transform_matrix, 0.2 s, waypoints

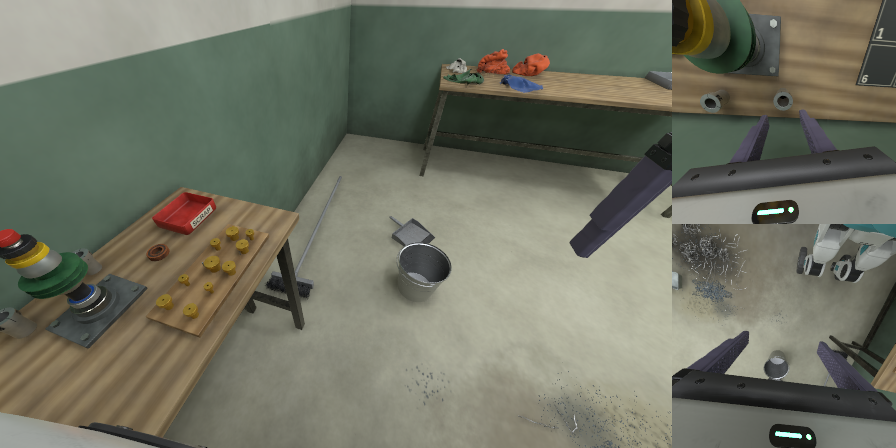R 400 -299 325, 0 0 -100, 0 100 0, 128. L 234 738 130, -2 10 -99, -99 -10 1, 58. Base. Camera 151 18 546, 70 15 -70, 21 -98 0
right matrix: -1.000 0.001 0.000 0.400 0.001 1.000 0.001 -0.299 0.000 0.001 -1.000 0.325; gripper: 0.128
left matrix: 0.101 -0.995 -0.017 0.234 -0.990 -0.102 0.100 0.738 -0.101 0.007 -0.995 0.130; gripper: 0.058
base: 0.000 0.000 0.000

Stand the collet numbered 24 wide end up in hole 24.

right matrix: -1.000 0.001 0.001 0.399 0.001 1.000 0.001 -0.300 -0.001 0.001 -1.000 0.326
left matrix: 0.101 -0.995 -0.015 0.234 -0.990 -0.102 0.100 0.737 -0.101 0.005 -0.995 0.130
base: 0.050 0.000 -0.015
